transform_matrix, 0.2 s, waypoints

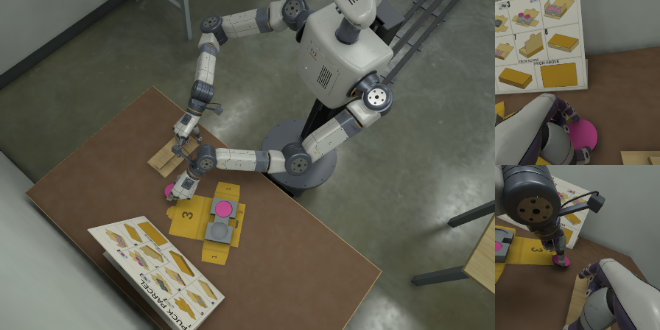R 646 -89 71, 19 36 -91, 95 17 26, 62, tips 15 -6 124, 15 99 125, 6 44 74, -10 40 66, -21 39 59. L 783 12 34, 25 -36 -90, -83 -56 0, 27, tips 15 -19 124, 15 -79 126, 6 -44 70, -10 -40 63, -21 -39 56. Base. Camera 879 485 1360, -27 -28 -92, -82 58 7
right matrix: -0.248 0.950 0.190 0.646 0.919 0.169 0.357 -0.089 0.307 0.263 -0.915 0.071; gripper: 0.062; thumb: 0.015 -0.006 0.124; index: 0.015 0.099 0.125; middle: 0.006 0.044 0.074; ring: -0.010 0.040 0.066; little: -0.021 0.039 0.059
left matrix: 0.505 -0.827 0.246 0.783 -0.744 -0.562 -0.361 0.012 0.437 0.000 -0.900 0.034; gripper: 0.027; thumb: 0.015 -0.019 0.124; index: 0.015 -0.079 0.126; middle: 0.006 -0.044 0.070; ring: -0.010 -0.040 0.063; little: -0.021 -0.039 0.056
base: 0.000 0.000 0.000

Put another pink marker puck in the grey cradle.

right matrix: -0.248 0.950 0.190 0.646 0.919 0.169 0.357 -0.089 0.307 0.264 -0.914 0.071; thumb: 0.015 -0.005 0.124; little: -0.021 0.039 0.060
left matrix: 0.526 -0.811 0.255 0.779 -0.730 -0.585 -0.354 0.029 0.437 0.000 -0.900 0.059; gripper: 0.012; thumb: 0.015 -0.023 0.124; index: 0.015 -0.075 0.125; middle: 0.006 -0.044 0.067; ring: -0.010 -0.040 0.060; little: -0.021 -0.040 0.055
